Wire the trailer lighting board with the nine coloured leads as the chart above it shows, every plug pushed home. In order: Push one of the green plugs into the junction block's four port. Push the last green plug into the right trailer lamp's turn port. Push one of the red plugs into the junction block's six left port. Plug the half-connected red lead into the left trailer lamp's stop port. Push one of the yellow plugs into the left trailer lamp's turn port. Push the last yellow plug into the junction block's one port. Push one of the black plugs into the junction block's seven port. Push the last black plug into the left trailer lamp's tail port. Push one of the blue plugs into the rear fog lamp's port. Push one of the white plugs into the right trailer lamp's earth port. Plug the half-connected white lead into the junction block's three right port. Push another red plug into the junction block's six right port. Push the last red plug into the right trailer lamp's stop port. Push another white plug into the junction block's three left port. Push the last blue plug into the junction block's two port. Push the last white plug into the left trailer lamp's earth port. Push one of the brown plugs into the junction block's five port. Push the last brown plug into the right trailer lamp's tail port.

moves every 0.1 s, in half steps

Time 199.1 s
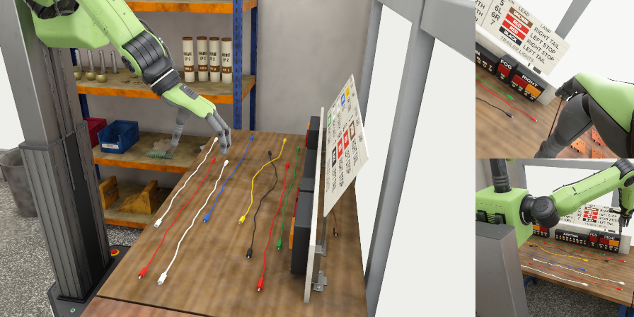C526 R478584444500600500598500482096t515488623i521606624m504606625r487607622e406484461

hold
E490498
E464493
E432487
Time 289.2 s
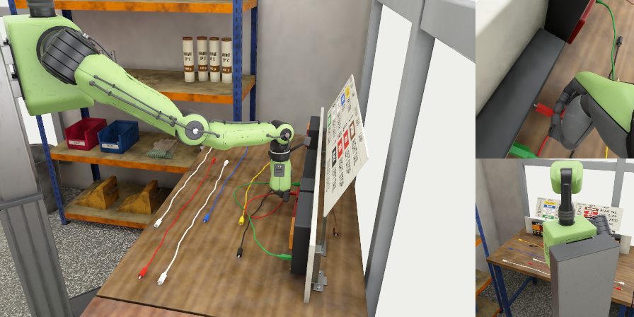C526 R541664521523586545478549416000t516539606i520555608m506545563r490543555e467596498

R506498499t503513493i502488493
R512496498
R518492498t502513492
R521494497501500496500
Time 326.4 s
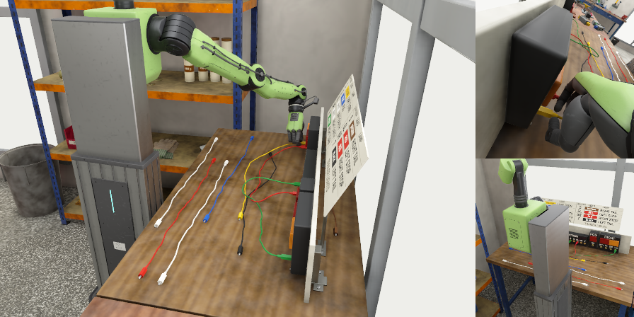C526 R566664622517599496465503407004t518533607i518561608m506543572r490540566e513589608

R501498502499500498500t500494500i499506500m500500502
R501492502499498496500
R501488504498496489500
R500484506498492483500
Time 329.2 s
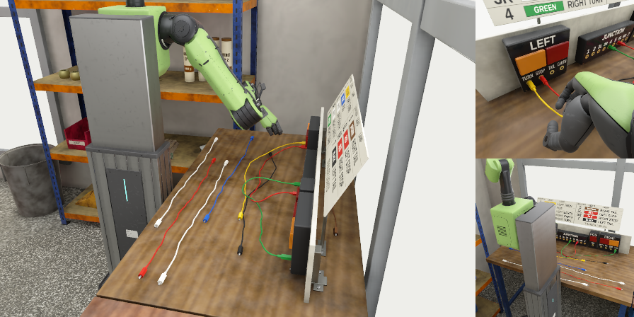C526 R542652634540585535546514413013t518527606i517567608m506543574r490540566e508609567

B562501521
B559501520
B551501518
B541501514
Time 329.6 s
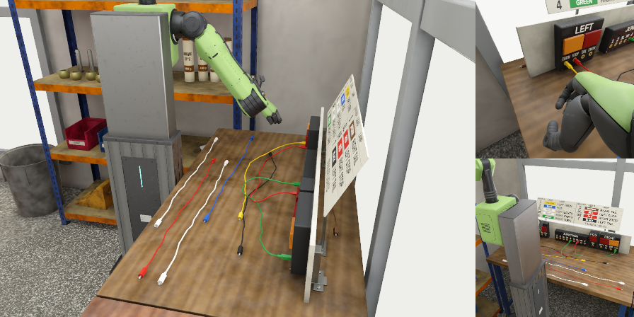C526 R544653666538585537552514415013t518527606i517567608m506543574r490540566e514609597

B528500509
B514500504
B503500499
B499500492
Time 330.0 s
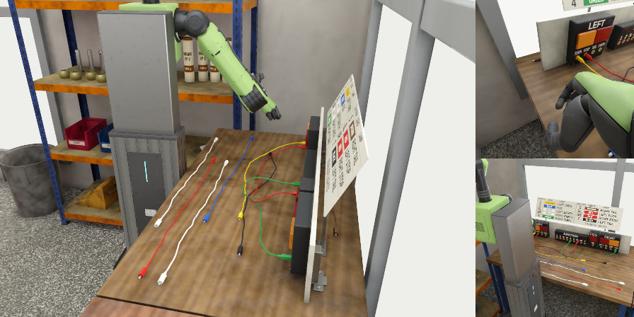C526 R544653675537585538553514416013t518527606i517567608m506543574r490540566e515609606

B498500483
B499500474
R500500500 B499500466
B498500459
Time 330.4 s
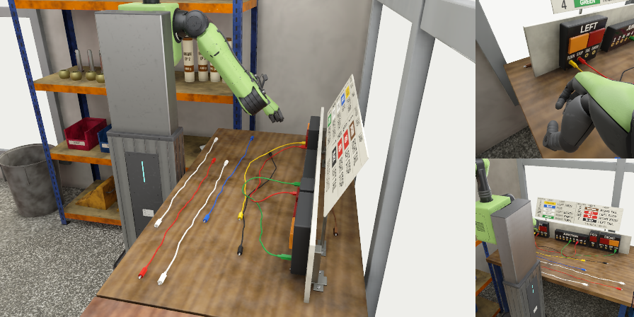C526 R548652666540585535547514413013t518527606i517567608m506543574r490540566e514609599

R500500497 B498500453
B497500446
B497500439
B497500434
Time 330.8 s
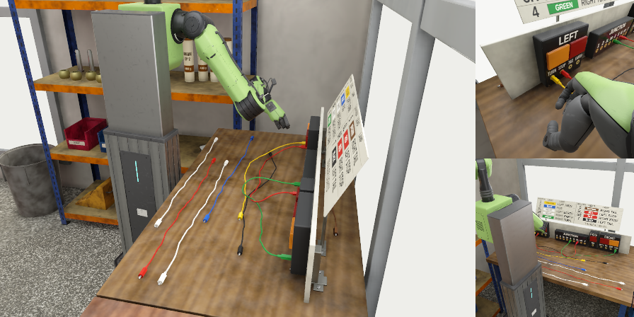C526 R554652644545585528533514407013t518527606i517567608m506543574r490540566e510609583

B497500430
B497500425
R498500499 B496501421
B496501418
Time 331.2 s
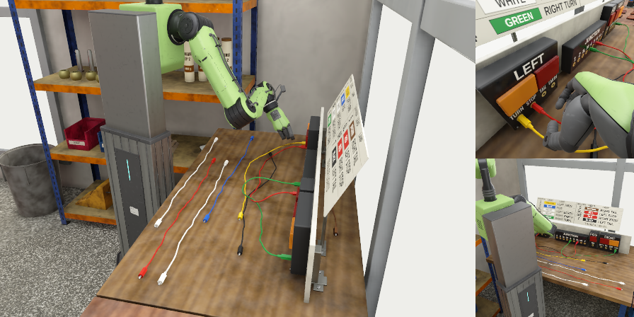C526 R556653612550585518512514402013t518527606i517567608m506543574r490540566e501609562

B496501416
B496501416
B496501415
B496501415
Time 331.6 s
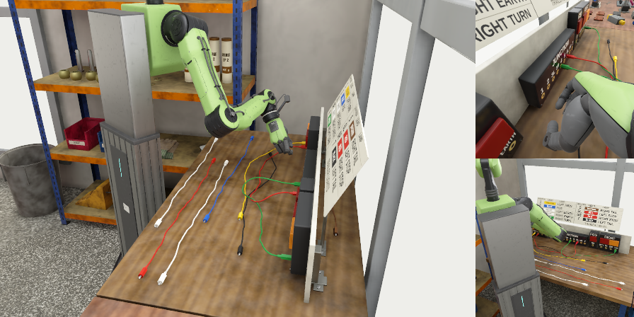C526 R550653577553585505487514402013t518527606i517567608m506543574r490540566e484609542

B496501415
B496501418
B496501420
R500498500 B497501424
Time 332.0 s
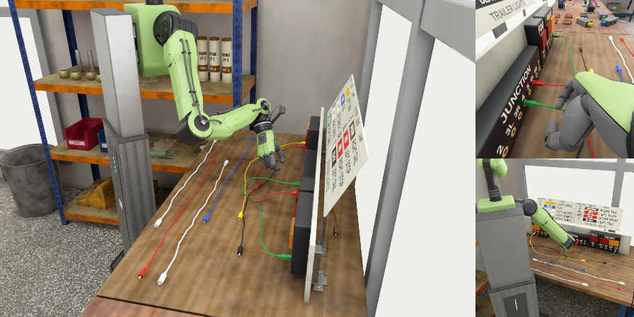C526 R536653544553585492464514408013t518527606i517567608m506543574r490540566e464609526

B497501427
B497501432
B497501437
B498501444
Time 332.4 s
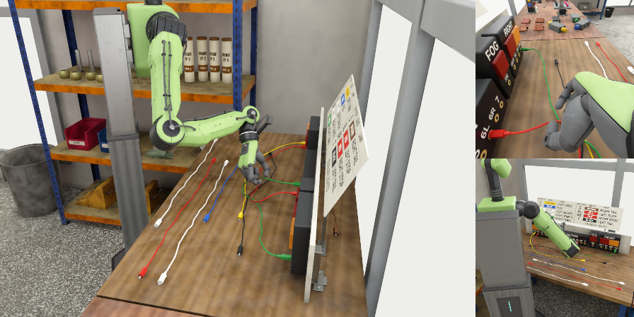C526 R519652520550585482446514417013t518527606i517567608m506543574r490540566e444608518

B498501450
B498501457
B499501464
B499501472
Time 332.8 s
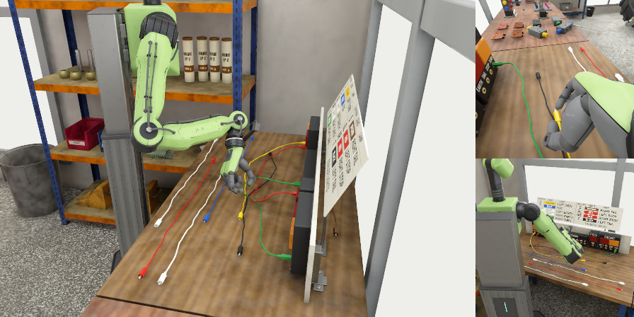C526 R505652507547585475435514425013t518527606i517567608m506543574r490540566e431608514

R502500501 B499501479
B499501487
hold
hold
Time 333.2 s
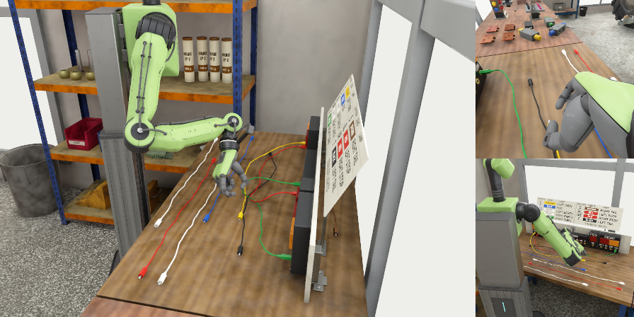C526 R501652503546585473432514428013t518527606i517567608m506543574r490540566e427609514

hold
R499514503503500508500 B500500500
R494530502505500515500
R491548505509502520500
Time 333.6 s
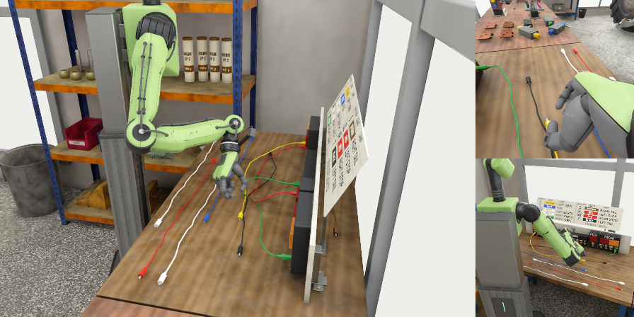C526 R500656503541588475431512428013t518527606i517567608m506543574r490540566e428610515

R489558506510504522500
R491550505509506520500
R495532504506508517500
R498514501504506511500
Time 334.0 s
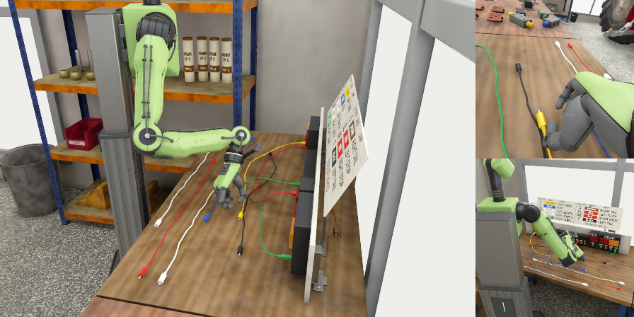C526 R498666504527594479427506432013t518527606i517567608m506543574r490540566e431615521

hold
R500500500500500500500
hold
R502500499500500500500t499497500i499503500
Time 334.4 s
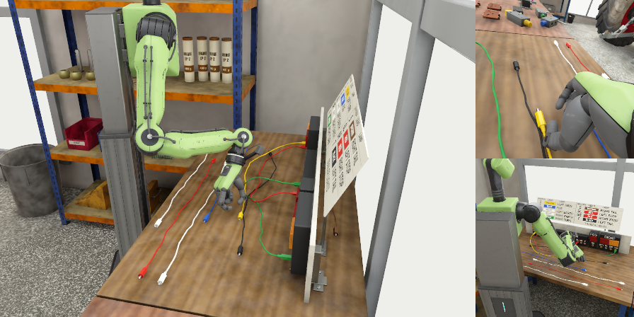C526 R498667504525595479426505433013t518527606i517567608m506543574r490540566e432615522

R510510499502500506500
R516522498507500513500
R521528499510500516500
R522528501510500516500i500500499
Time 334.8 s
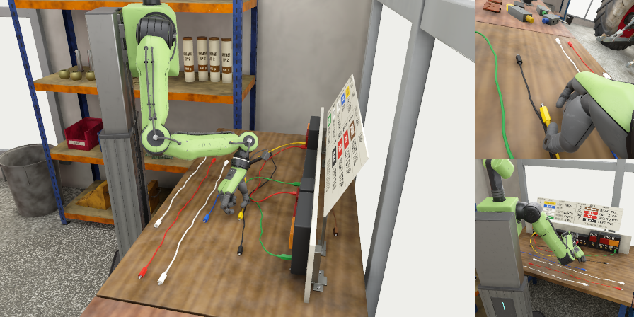C526 R500670504518597483426502433017t517524606i517570608m506543574r490540566e438617525

R513526502508502512500
R504520501505502509500
R498512501
hold
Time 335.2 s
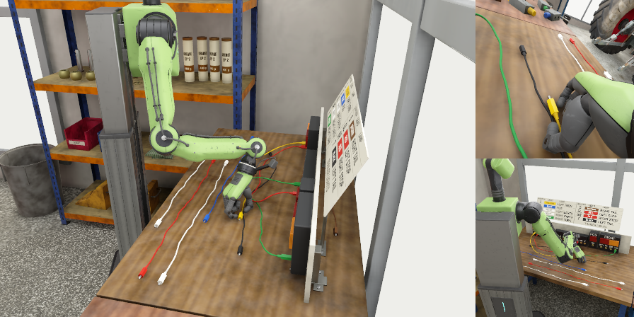C526 R502674505511599487425500434017t517525606i517570607m506543574r490540566e443618527

hold
Rt500503501i501496500
Rt499501501i500498500
Rt500505499i501495498m500500498r500500498
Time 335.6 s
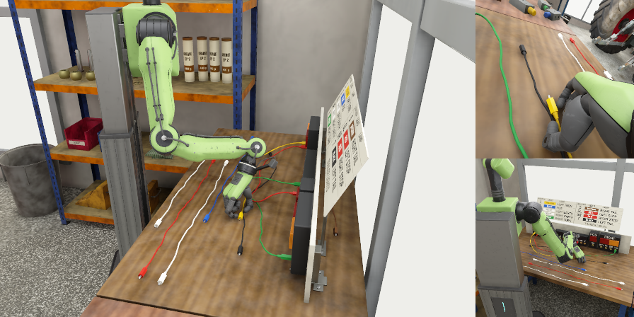C526 R502675505511599488425500434014t518526605i517567607m506543574r490540566e443618528

Rt500510497i501491496m500500497r500500497
Rt501512497i502489496m500500497r500500497
Rt501510497m500500497r500500497
Rt501507499i501495499m500500497r500500497
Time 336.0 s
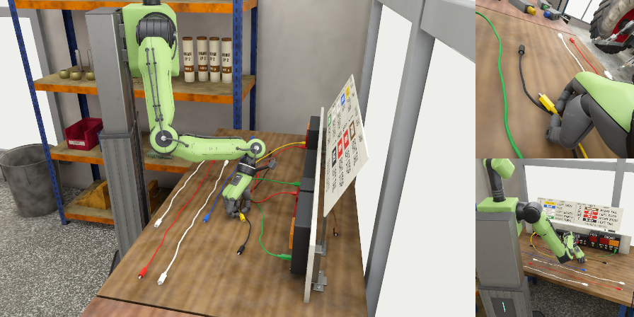C526 R502675504511599488425500434000t518537603i519557603m506543570r490540562e443618528

Rt499495503i499505504m500500504r500500504
Ri499502504r500500504
Rt500498501i500498501m500500502r500500502
Rt500503499i501494498m500500497r500500497
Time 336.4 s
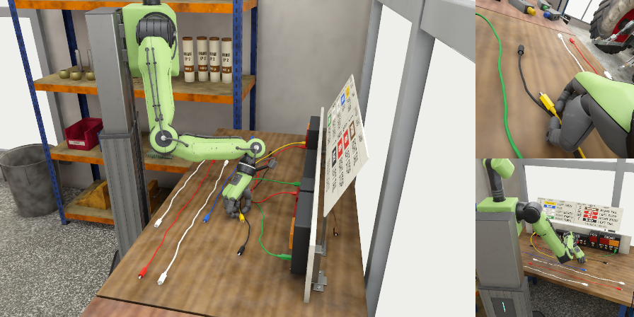C526 R502675504511599487425500434002t518534605i519558606m507543573r490540564e443618527

Rt501508497i502492496
Rt500506498i501494498m500500497r500500497
Rt500504499i500496500m500500497r500500497
Rt500502500i499498501m500500497
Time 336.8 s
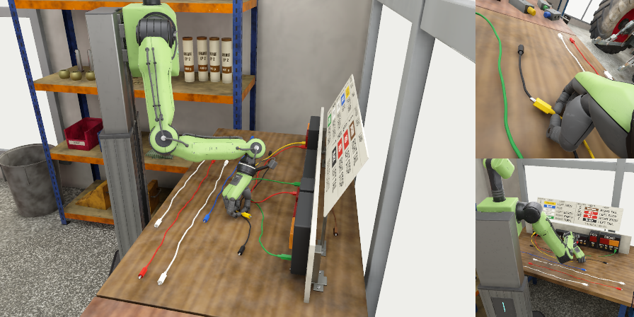C526 R502675504511599487425500434000t518537605i519553605m507543568r490540560e443618527

Rt500503499m500500497r500501497
Ri500497500m500500497r500501497
Rt501505498i501496499m500500497
R500502500t501507497i501495498r500501498
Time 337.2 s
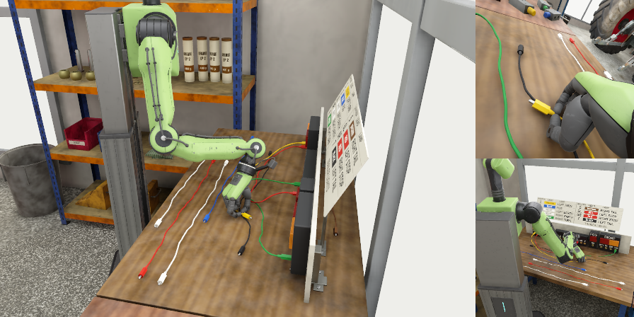C526 R502675504511599487425500434000t518537605i520553606m507543565r490541557e443618527

Rt501508496i501494497m500501498
Rt501509496i501492497r500501499
Rt501510495i501491496m500501499r500501499
Rt502511495i502491496m500501499
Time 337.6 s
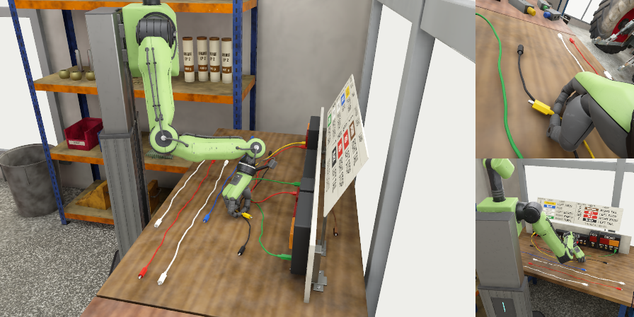C526 R502675504511599487425500434000t518538605i521552606m507544563r490543556e443618527

Ri501490495
Rt501511494
Rt501507496i501495497m500500502r500499503
Rt500500499i499504500m500498507r500499505
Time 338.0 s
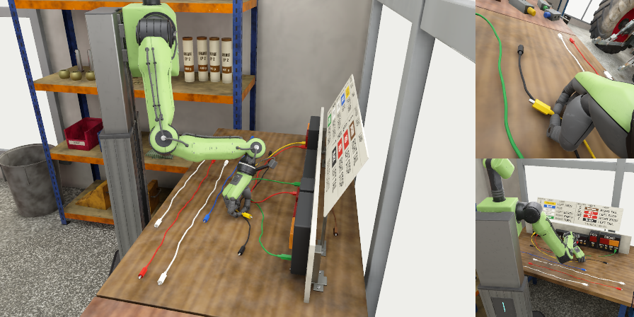C526 R502675504512599487425500434000t518538605i519552606m507545564r490542557e443618527

Rt500494501i498510501m500500508r500498510
R500502500500502500500t500493502i498511502m500499508
Rt500492502i499509502
R500502500500500500500t500494502i499506502m499499503
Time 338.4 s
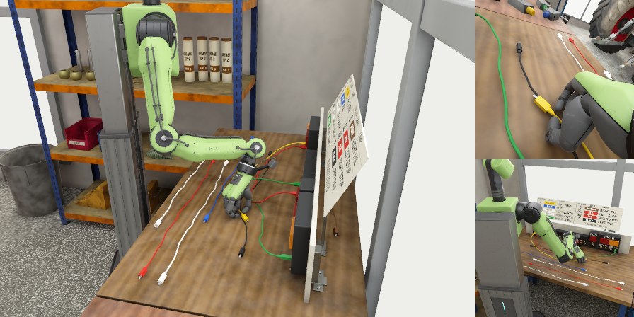C526 R502675504512598487425500434006t518532606i518563607m507543573r490541566e443618528

Rt499495501i499504501m499500502
Ri499503501
R497502499t500501500i500499500
Rt500506498i501494498m500500498r500500498
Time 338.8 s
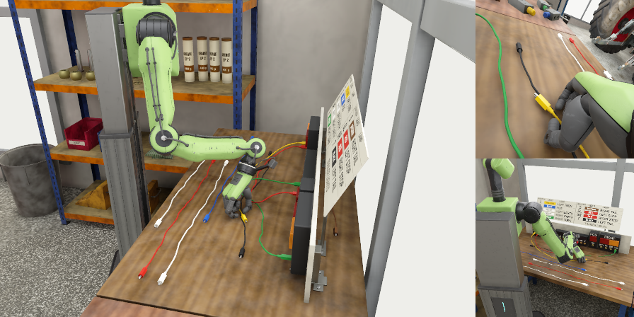C526 R502675505512598487425500434008t518531606i518563607m506543574r490541566e443618527

Rt501510496i502490496m500500497r500500497
R500498500499498498500t501510496i502490496m500500497
R502482499498492494500t500496502i499504502m500500502r500500502
R501464497495486491500t499492504i498508504m500500502
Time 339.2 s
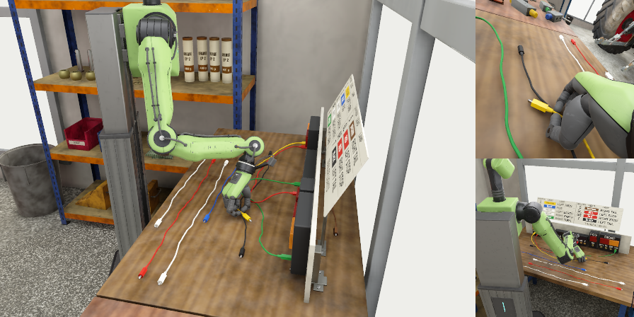C526 R502672504514598487428501431000t518536604i519559606m506543572r490540564e441618527

R500462500495486491500t499491504m500500502
R501478502498492494500t499497502i499502501m500501501
hold
Rt500501499
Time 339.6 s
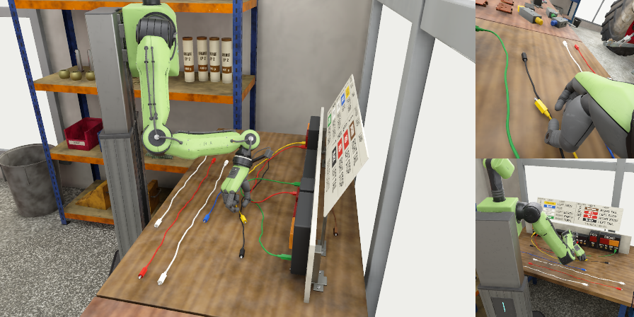C526 R502668504518597486431502427008t517531607i518563608m506544574r490541566e438617524

R500494500499498498500
R499480503497490492500
R498476505496488489500
R498486507498498494500
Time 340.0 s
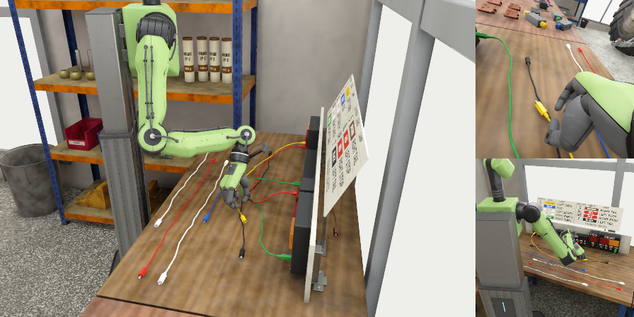C526 R502665505524596485436505424008t517531606i518563608m506544574r490541566e435615522

R498498507501506502500
hold
R501502502
hold
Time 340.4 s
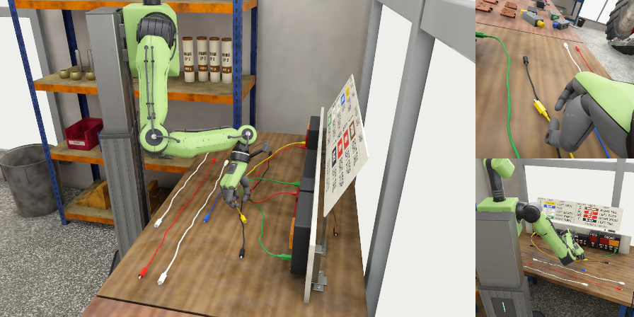C526 R502665506523596485433504426008t517531606i518563608m506544574r490541566e436616523

hold
R503514490501502504500t500499500i500500499
R506528481501506510500
R505534477502506512500
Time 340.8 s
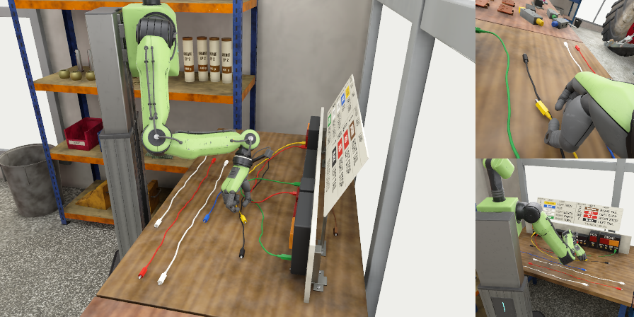C526 R503669503518597486431502427008t517530606i518564608m506544574r490541566e438616523

R503534480502506512500
R500530487503504508500
R501522496
R500512500502500499500
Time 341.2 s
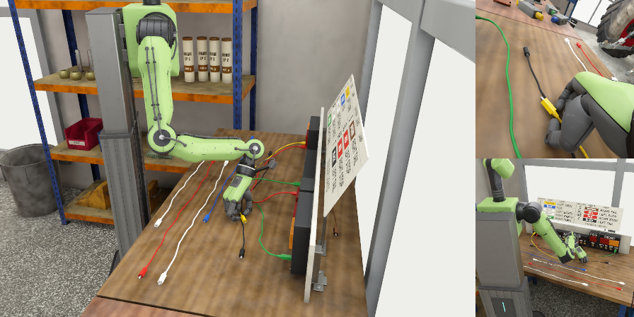C526 R503675501513598487430500429008t517530606i518564607m506544574r490541566e441617525

hold
R498502501500500500500i500500501
Rt500503501i500497501
R499502498t500504501i500496501
hold
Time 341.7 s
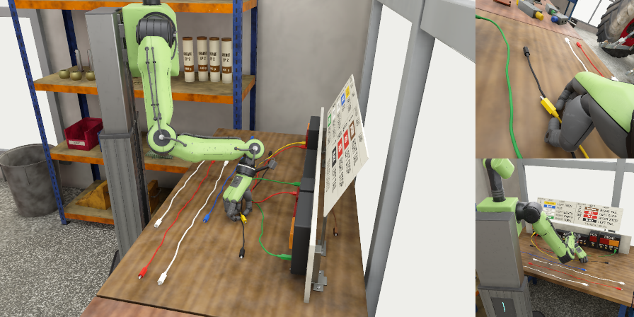C526 R503675501513598487430500429005t517532606i518562608m506544574r490541566e442617525

Rt501503498i501496498m500500499r500500499
Rt501508496i502492496m500500497r500500497
Rt501511494i502489494
Rm500500497r500500497
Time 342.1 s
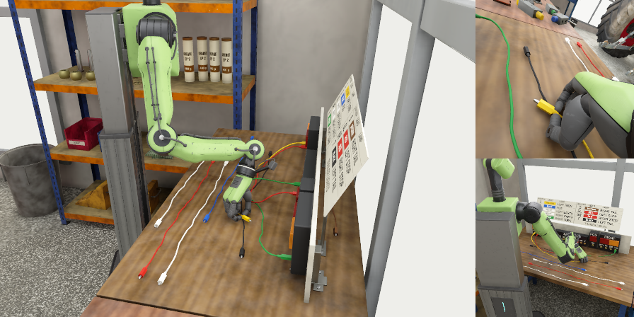C526 R503675501513598487430500429000t518538603i519556605m506544571r490541564e442617525

Rt501506498i501494497m500500497r500500497
Rt500502500i500497499m500500497
Rt500501501i500498500m500500497r500500497
R500500500t500502500i500497499m500500497
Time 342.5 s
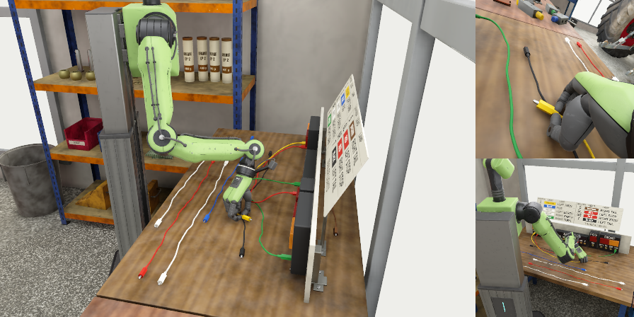C526 R503675501513598487430500429000t518539604i519556606m506544568r490541560e442617525

Rm500500497r500501497
Rt500503499m500500497r500501497
hold
Rm500501498r500501498
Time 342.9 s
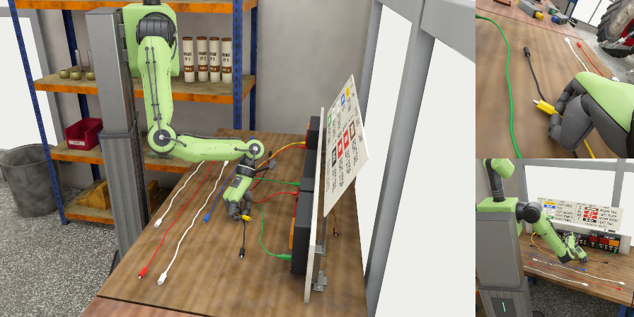C526 R503675501513598487430500429000t518539604i519556606m506544564r490542556e442617525

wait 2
Rt500502499i500497499r500500501
Rt500498500i500501500m500499505r500499504
Rt500494502i499505501m500500506r500498508
Rt500493503i499506501m500498507r500499507
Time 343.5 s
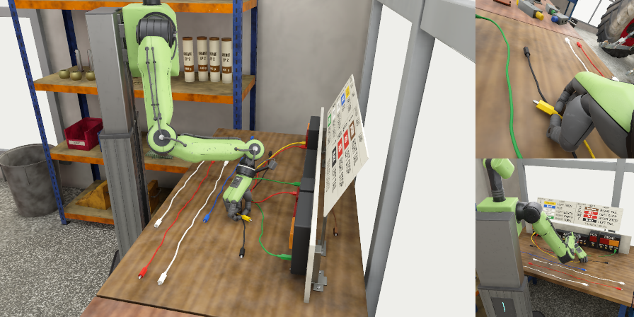C526 R503675501513598487430500429000t518536605i519557606m506544567r490541560e442617525

Rt500493503i499506502m500500503r500499506
Rt499494502i499505502m500500502
Rm500500502
Ri499503501m500499503
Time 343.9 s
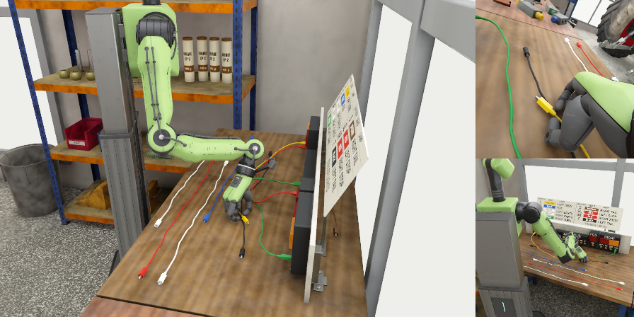C526 R503675501513598487430500429007t517531606i518563608m506543571r490540566e442617525

Rt500497501m500500502
Rm500500502
Ri500501501m500501502
R498494501499498498500t500502499i500497499m500501500r500500499
R497478499497496497500t501506498i501494498m500500497r500500497
R496458501494492494500t501509497i502492496
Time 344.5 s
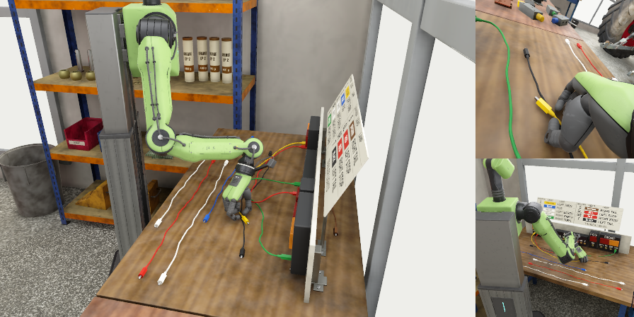C526 R502673501515598486431500428005t518532605i518561607m506544573r490540565e440617524

R494444508492488488500t500499501i500502501m500500502r500500502
R493456511493494487500m500500502r500500503
R494484508497506492500m500500502
R498504505499510498500m500500501
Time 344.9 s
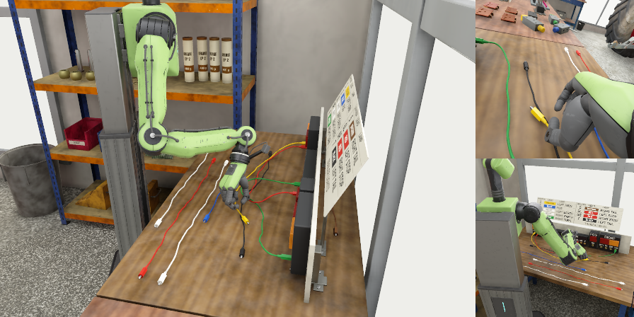C526 R501664502522596482433502426006t518532606i518562608m506543573r490540566e436615521

R501506502500506500500
hold
hold
R504514494501504504500
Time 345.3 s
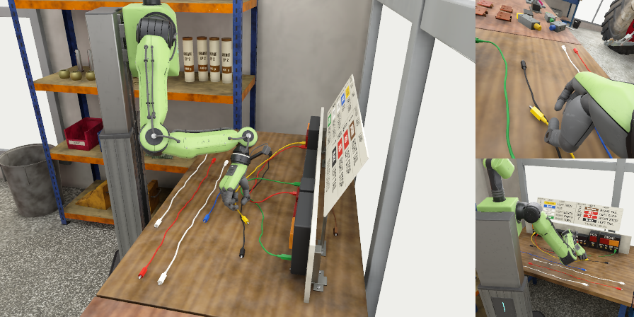C526 R501665502522596482431502428007t518532606i518563608m506543574r490540566e436615521

R511528488505506509500
R512534487506506511500
R511534488505504509500
R504528494504504505500
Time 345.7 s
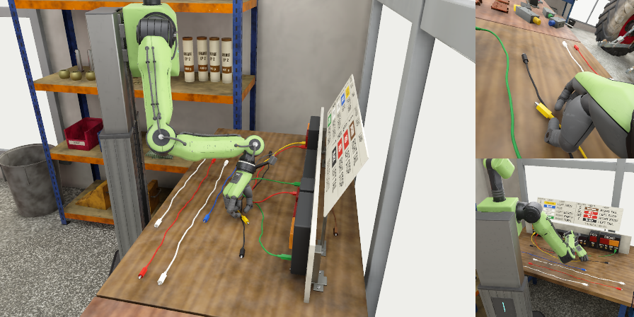C526 R503672500515598484428500431007t518532606i518563608m506543574r490540566e442616524

R501522497503502501500
R500512500
R500504500
Rt500501500
Rt500505498i500495498m500500499r500500499
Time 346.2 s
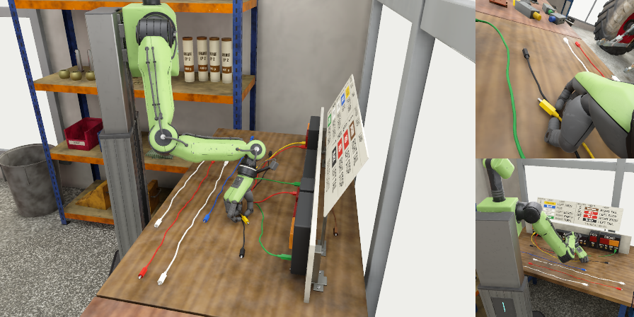C526 R503675500514598486427500431006t518532606i518563607m506543574r490540566e443617525

Rt501510496i501491496m500500497r500500497
Rt501512495i502489495
Ri502491496m500500497r500500497
Rt500505499i501495498m500500497r500500497
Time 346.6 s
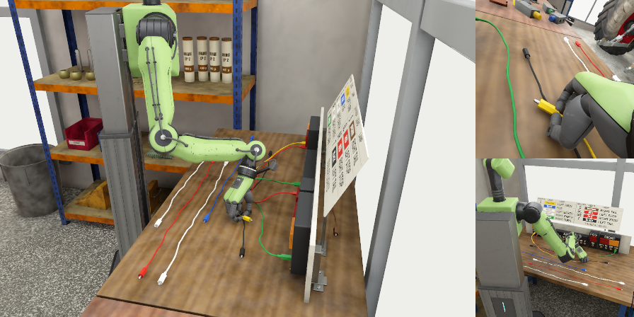C526 R503675500514598486427500431000t518540603i519557605m506543571r490540563e443617525

Rt500501501i500498500m500500497r500500497
Rm500500497r500500497
Ri500497499m500500497r500500497
Rt500503499i500496499m500500497
